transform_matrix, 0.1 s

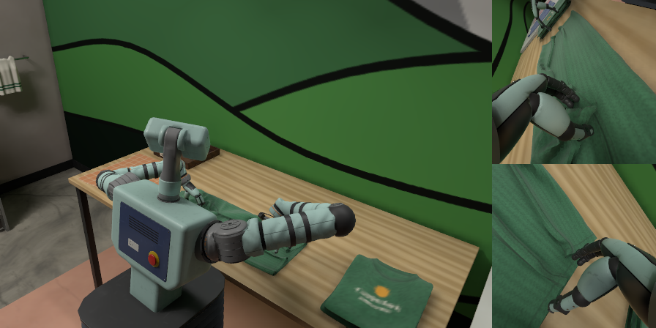R 439 -181 63, -27 0 -96, 96 0 -27, 70, tips 12 -2 104, 18 81 105, 4 80 105. L 436 295 41, 1 -2 -100, -21 98 -2, 40, tips 13 -13 105, 18 -65 105, 4 -66 105. Base. Camera -587 -801 1020, 70 55 -45, 63 -78 3
right matrix: -0.002 0.962 -0.272 0.439 1.000 0.002 -0.001 -0.181 0.000 -0.272 -0.962 0.063; gripper: 0.070; thumb: 0.012 -0.002 0.104; index: 0.018 0.081 0.105; middle: 0.004 0.080 0.105
left matrix: -0.977 -0.214 0.009 0.436 -0.214 0.977 -0.020 0.295 -0.004 -0.021 -1.000 0.041; gripper: 0.040; thumb: 0.013 -0.013 0.105; index: 0.018 -0.065 0.105; middle: 0.004 -0.066 0.105
base: 0.000 0.000 0.000

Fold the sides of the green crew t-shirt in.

right matrix: -0.002 0.962 -0.272 0.439 1.000 0.002 -0.001 -0.181 -0.001 -0.272 -0.962 0.063; thumb: 0.013 -0.001 0.104
left matrix: -0.977 -0.214 0.009 0.433 -0.214 0.977 -0.019 0.295 -0.005 -0.021 -1.000 0.049; gripper: 0.041; thumb: 0.013 -0.012 0.105; index: 0.018 -0.066 0.105
